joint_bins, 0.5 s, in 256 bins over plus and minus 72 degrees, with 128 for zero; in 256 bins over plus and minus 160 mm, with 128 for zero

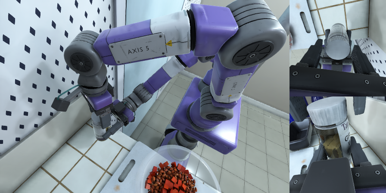R joints -68 74 -20 86 -29 -48 26, 352 458 126, 21 96 -18, 98 -21 0, 52. L joints 19 7 -13 94 -17 70 -138, 350 452 210, -1 0 -100, 93 -36 -1, 66. Torso joints 254. Camera 141 632 600, 25 -63 -73, -86 -49 13

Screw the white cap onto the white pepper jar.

129 134 129 123 131 127 126 115 127 126 129 124 128 134 128 178 128
